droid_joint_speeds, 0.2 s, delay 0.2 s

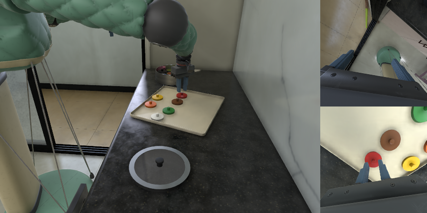R joints 79 31 -105 96 -103 71 -38, 760 -66 46, 0 0 -100, -96 -28 0, 27. L joints -11 65 12 139 73 -108 41, 456 452 242, 0 0 -100, 0 -100 0, 110. Torso joints 801. Base. Camera 393 -1066 515, 22 85 -47, 97 -24 0

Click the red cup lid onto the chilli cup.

[-0.06, -0.02, -0.02, -0.06, -0.04, -0.05, -0.02, 0.75, 0.00, 0.00, 0.00, 0.00, 0.00, 0.00, 0.00, 0.00, 0.001, 0.000, 0.000, 0.00]
